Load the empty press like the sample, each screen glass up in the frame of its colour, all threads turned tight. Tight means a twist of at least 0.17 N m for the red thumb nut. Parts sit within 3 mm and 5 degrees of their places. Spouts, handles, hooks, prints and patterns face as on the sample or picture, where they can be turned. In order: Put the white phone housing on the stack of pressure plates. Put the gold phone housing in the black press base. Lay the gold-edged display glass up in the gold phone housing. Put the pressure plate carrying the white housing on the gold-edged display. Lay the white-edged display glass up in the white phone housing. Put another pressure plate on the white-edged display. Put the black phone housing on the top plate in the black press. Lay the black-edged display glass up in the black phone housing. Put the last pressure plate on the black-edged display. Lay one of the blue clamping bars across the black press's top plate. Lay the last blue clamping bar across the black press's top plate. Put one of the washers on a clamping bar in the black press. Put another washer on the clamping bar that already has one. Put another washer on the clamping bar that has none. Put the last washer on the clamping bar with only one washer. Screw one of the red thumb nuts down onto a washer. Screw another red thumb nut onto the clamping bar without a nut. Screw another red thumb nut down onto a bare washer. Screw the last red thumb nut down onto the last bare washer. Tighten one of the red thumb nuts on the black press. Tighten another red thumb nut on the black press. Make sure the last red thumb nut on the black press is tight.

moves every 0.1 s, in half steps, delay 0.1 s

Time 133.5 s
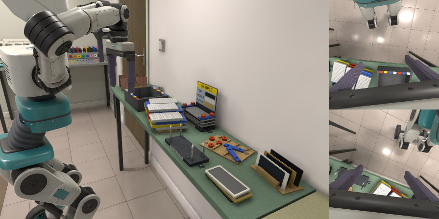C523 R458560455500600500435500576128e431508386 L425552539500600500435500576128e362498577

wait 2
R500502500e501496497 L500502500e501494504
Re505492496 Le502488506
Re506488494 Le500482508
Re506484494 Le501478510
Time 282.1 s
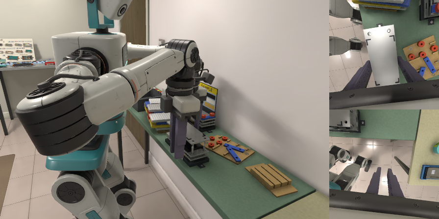C523 R509583377500600500535500406020e464531319 L524601446500600500590500543080e511534520

hold
L500500500
hold
hold
L500514500
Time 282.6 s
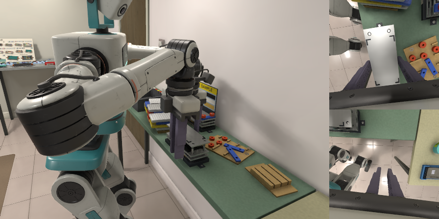C523 R509583377500600500535500406020e464531319 L524604446500600500590500544080e510535520

L500530500
L500530500e499512498
L500522500500500500510e499506498
L500512500e500500500
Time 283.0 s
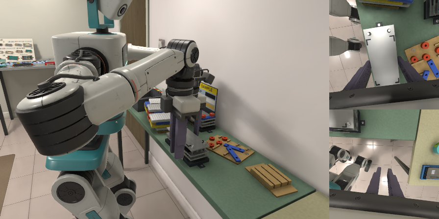C523 R509583377500600500535500406020e464531319 L524609446500600500590500544080e510537520

hold
hold
hold
hold
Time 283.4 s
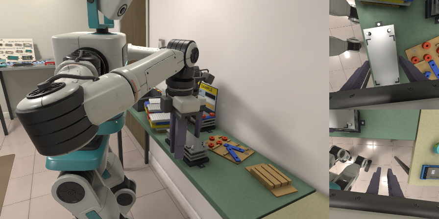C523 R509583377500600500535500406020e464531319 L524610446500600500590500544090e510537520

L500500500
hold
L500488500
L500468500
L500442500
L499420504
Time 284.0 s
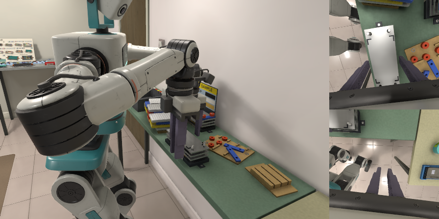C523 R509583377500600500535500406020e464531319 L524607446500600500590500544090e510536520

L493420525
L482440556
L473464588
L467480611e474490606
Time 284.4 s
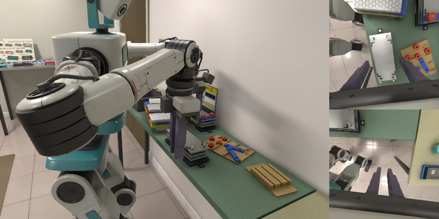C523 R509583377500600500535500406020e464531319 L522591452500600500590500544090e510528526

L464490622e461494619
L461492625e449496618
L461492625
L461492625
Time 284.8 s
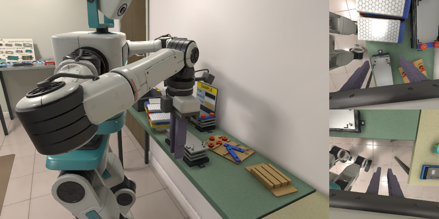C523 R509583377500600500535500406020e464531319 L514588477501600500590500544090e501527551

L461492625
L461492625
L461492625
L464492626
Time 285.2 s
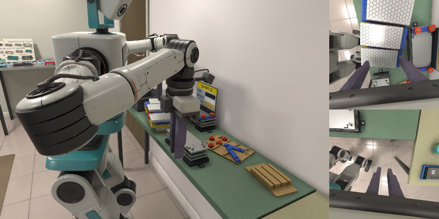C523 R509583377500600500535500406020e464531319 L506586504501600500590500544090e482528575

L464492626
L461492625
L465492611
L472494586
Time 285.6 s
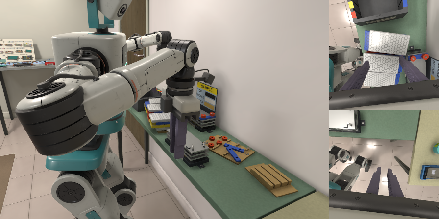C523 R509583377500600500535500406020e464531319 L497584531500600500590500544090e452530590

L484496555
hold
L499500504
hold
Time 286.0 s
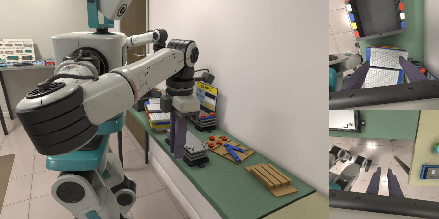C523 R509583377500600500535500406020e464531319 L493583544500600500590500544090e437530592

hold
hold
B500500501
B500500511
B500500527
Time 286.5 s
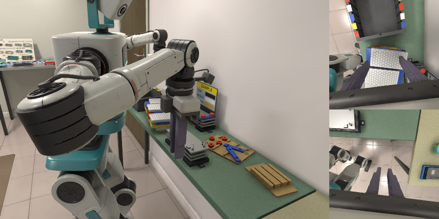C523 R510583377500600500535500406020e464531319 L493583544500600500590500544090e438530592

R501500502 B500500544
L499502503 B500500555
R501500502 B500500559
L498500501 B500500554
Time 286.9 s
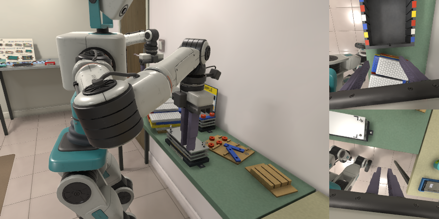C523 R519583390500600500548500412020e479531324 L479583552500600500583500556090e421530592

B500500541
B500500523
R499500498 L502500499
L504500499
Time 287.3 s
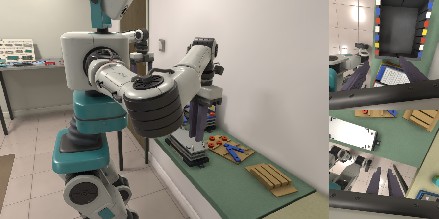C523 R525583400500600500557500418020e496531332 L468583557500600500576500565090e403530590

R499500498
hold
hold
R519504515502486499500
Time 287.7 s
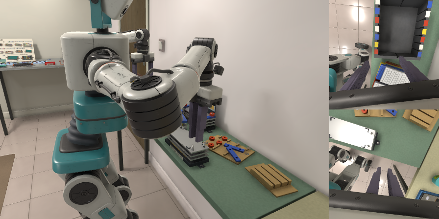C523 R525583399500600500557500418020e495531332 L469583557500600500576500564090e404530590

R541506531503470501503
R564510551504450501500
R583514565506436500506
R591516572506430498500
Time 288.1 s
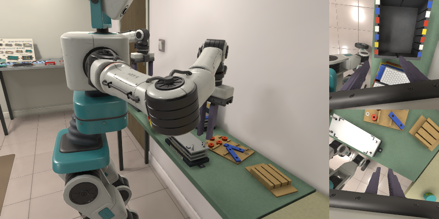C523 R535584408499600503577502436026e503532337 L469583557500600500576500564090e404530590

R594516574508428498500
R594516576510428497500e564510570
R594516574509428495500e559508576
R589518571508432493500e550506573
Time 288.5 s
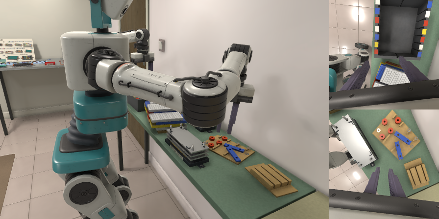C523 R555588424497600508599505485026e520535353 L469583557500600500576500564090e404530590

R580526563508440493500
R555544542506460494500
R529562518503480497500
R510558505501492497500
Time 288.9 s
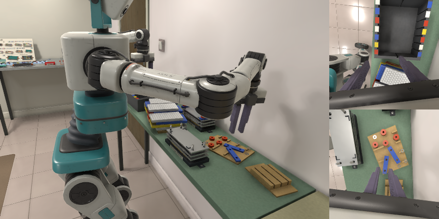C523 R569596435496599511597502522026e528538367 L469583557500600500576500564090e404530590

R503544501
R500524500
hold
hold
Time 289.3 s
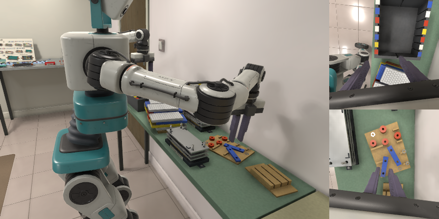C523 R570604436496599511597501524026e528542368 L469583557500600500576500564090e404530590

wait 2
R500508500
R500518500
R502536499500502500500
R502548499
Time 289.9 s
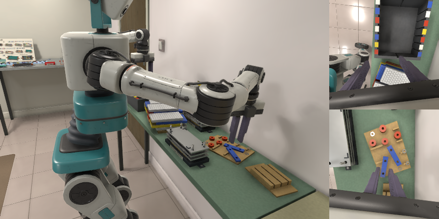C523 R570606436497599511597501524026e528542368 L469583557500600500576500564090e404530590

R500552500
R501548502
R499536503
R499526503
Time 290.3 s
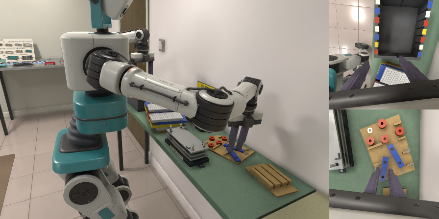C523 R570616436497599511597501523026e528547368 L469583557500600500576500564090e404530590

R501514502
hold
hold
R498500501500500500490
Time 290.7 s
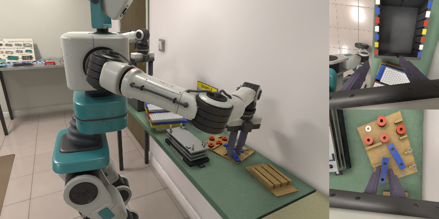C523 R570620436497599511597501523026e527548369 L469583557500600500576500564090e404530590

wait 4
R500500500500500500496
hold
hold
R500482500
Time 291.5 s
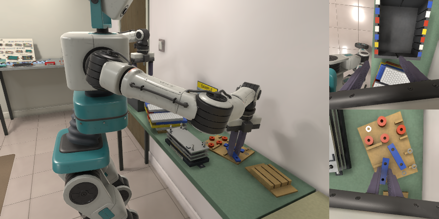C523 R570620436497599511597501523018e527548368 L469583557500600500576500564090e404530590

R500460500
R502432499
R502414499
R498406501
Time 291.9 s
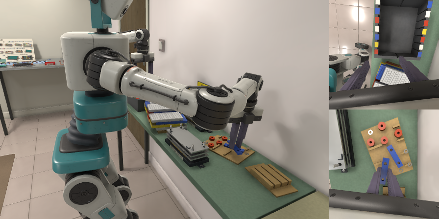C523 R570609436497599511597500523018e528545368 L469583557500600500576500564090e404530590

R492410502499504503500
R473430513497520503500
R448454527495538504500
R420478539493556504500
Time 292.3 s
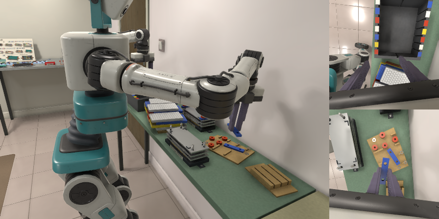C523 R566592438497599510599502513018e529538368 L469583557500600500576500564090e404530590

R402494549493570504500
R393502554493576504500
R391502554493578504500e514496533
R393500554495578504500
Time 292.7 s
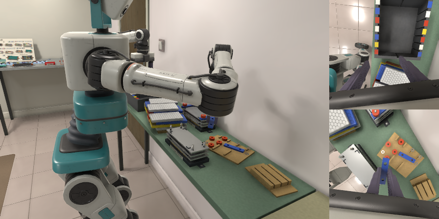C523 R545590448499600506593503462018e530538371 L469583557500600500576500564090e404530590

R395500553494578502500
R398506550494574502500
R409512545496566501500
R438524530498546501500
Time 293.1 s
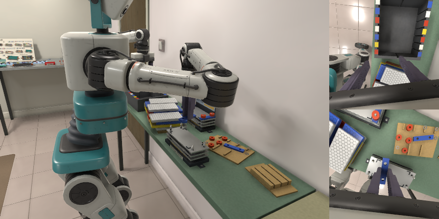C523 R522591459501600501559500419018e534537383 L469583557500600500576500564090e404530590

R467534514499524503500
R489524505501510502500
R499510503
hold
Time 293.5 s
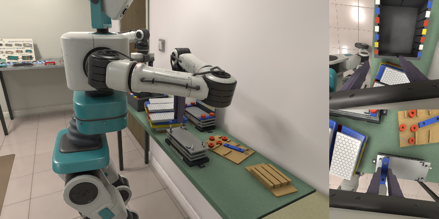C523 R516596462500600500544500410018e535540390 L469583557500600500576500564090e404530590

R500500500
R499500503
R495510512
R490522522
R491522518
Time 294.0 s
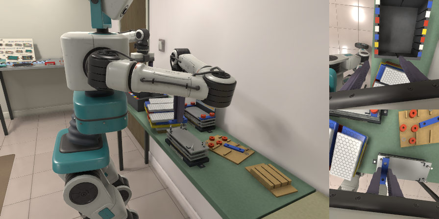C523 R515597463501600501544500410018e535540391 L469583557500600500576500564090e404530590

R495518510
R499514504
R501512502
R500506500
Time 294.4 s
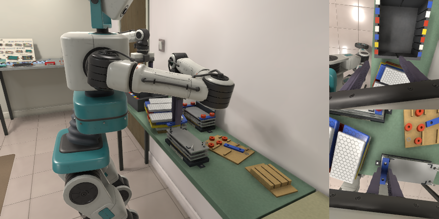C523 R514601466501600500544500410018e535543394 L469583557500600500576500564090e404530590

hold
hold
R500514500
R500526500
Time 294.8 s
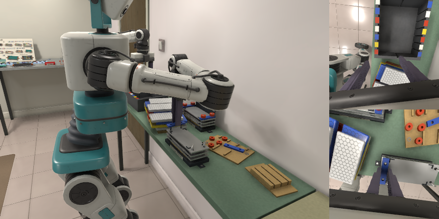C523 R514602466501600501544500410018e535543394 L469583557500600500576500564090e404530590

R500524500
R500514500
R499506498
R499502496500500500510
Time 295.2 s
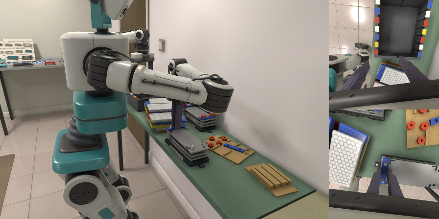C523 R514607466501600501544500410018e535546394 L469583557500600500576500564090e404530590

R499500496500500500508
R499500498
hold
hold
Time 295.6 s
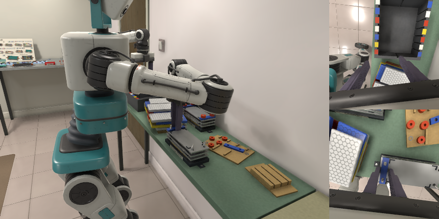C523 R514607465501600501544500410026e534546393 L469583557500600500576500564090e404530590

hold
R500482500
R500462500
R503438501500502500500
R510428499498506501500
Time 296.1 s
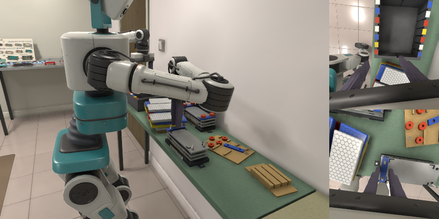C523 R514603465501600501544500410026e535544393 L469583557500600500576500564090e404530590

R537440491500520500500
R568464483500536500500
R594484477500552500500
R607496475500560500500
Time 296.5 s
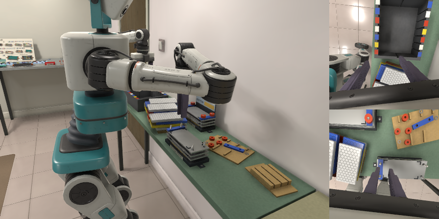C523 R522591464501600501530500405026e535537391 L469583557500600500576500564090e404530590

R614500475502562499500
R614500475501562497500
R613500473499562498500
R613502473501562497500
